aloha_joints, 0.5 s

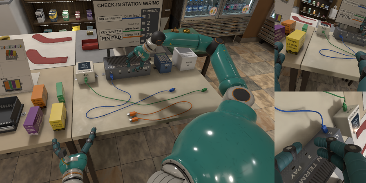R joints 121 72 -76 97 -87 57 -157, 653 -131 156, 52 38 -76, 65 39 65, 24, tips 0 -42 146, 12 -3 139, -12 1 142. L joints -8 53 46 141 -90 32 -92, 433 330 139, 87 -48 -11, -45 -87 21, 126, tips 0 75 145, 12 -74 147, -12 -74 147. Torso joints 372. Base. Camera 7 422 721, 53 -52 -67, -68 -73 3
[-0.140, 0.923, 0.801, 2.453, -1.566, 0.557, -1.610, 1.00, 0.000, 0.075, 0.145, 0.012, -0.074, 0.147, -0.012, -0.074, 0.147, 2.120, 1.263, -1.324, 1.687, -1.527, 0.997, -2.734, 0.19, 0.000, -0.042, 0.146, 0.012, -0.003, 0.139, -0.012, 0.001, 0.142, 0.372, 0.000, 0.000, 0.000]

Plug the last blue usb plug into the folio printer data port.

[-0.140, 0.923, 0.800, 2.453, -1.565, 0.557, -1.611, 1.00, 0.000, 0.075, 0.145, 0.012, -0.074, 0.147, -0.012, -0.074, 0.147, 2.225, 1.255, -1.402, 1.653, -1.414, 1.316, -2.577, 0.19, 0.000, -0.043, 0.146, 0.012, -0.002, 0.139, -0.012, 0.001, 0.141, 0.372, 0.000, 0.000, 0.000]
